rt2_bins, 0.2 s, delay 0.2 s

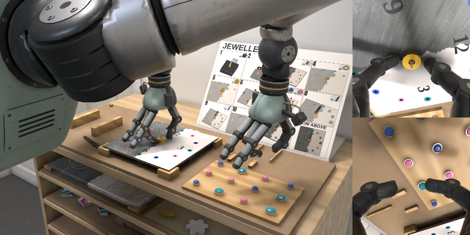R 490 -309 92, 0 1 -100, -91 42 0, 31, tips 0 -25 129, 23 102 129, 0 24 131, -23 102 129. L 495 2 54, 0 -1 -100, 92 -38 0, 31, tips 0 25 145, 23 -99 133, 0 -23 146, -23 -96 135. Base. Camera -210 -577 465, 75 56 -36, 59 -80 -1

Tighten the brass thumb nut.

0 128 128 128 128 128 128 192 128 128 128 128 128 128 128 128 128 128 128 128 128 128 128 128 129 216 193 128 128 128 128 128 128 128 128 128 128 129 129 128 128 128
